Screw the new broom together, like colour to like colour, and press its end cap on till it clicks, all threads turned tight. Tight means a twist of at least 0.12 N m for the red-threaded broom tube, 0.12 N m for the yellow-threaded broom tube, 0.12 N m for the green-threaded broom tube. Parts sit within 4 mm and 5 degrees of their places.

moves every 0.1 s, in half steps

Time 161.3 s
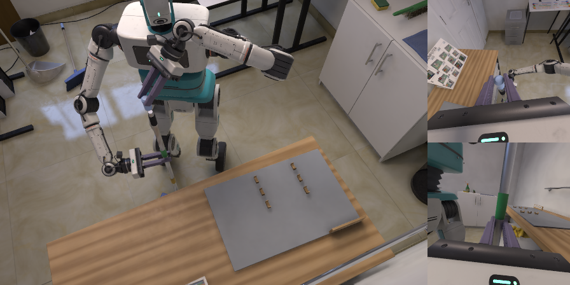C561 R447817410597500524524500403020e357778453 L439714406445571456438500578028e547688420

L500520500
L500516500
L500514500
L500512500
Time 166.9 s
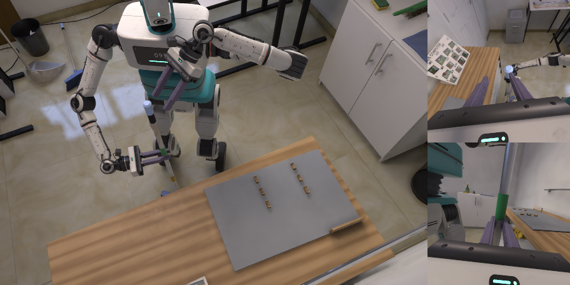C561 R447810410597501524524501403020e353777454 L455715405444570456438500579060e560695427

R500400500 L581496441e561546543
R500380500 L574500442e550538541
R500370500 L559500453e533526532
R500368500 L539500468
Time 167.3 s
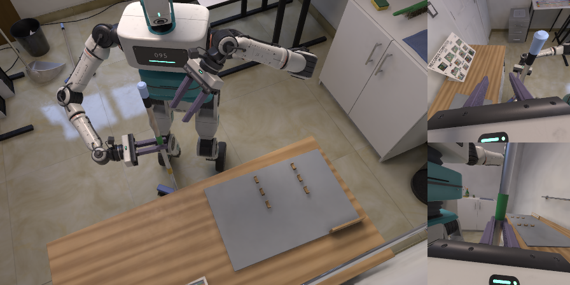C561 R447784410597501524524501403020e342768456 L470715393444570457438499579060e571704435

R500368500 L523500480
R500370500
R500370500e474450488
R502370501498500499500
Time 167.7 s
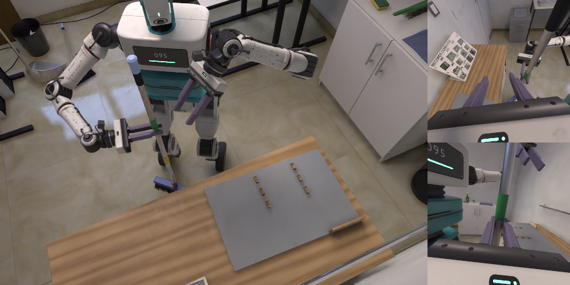C561 R447756410597501524524501403020e335758453 L472715391444571456438500579060e572705436

R500370500
R500370500
R500368500
R500370500e495446475
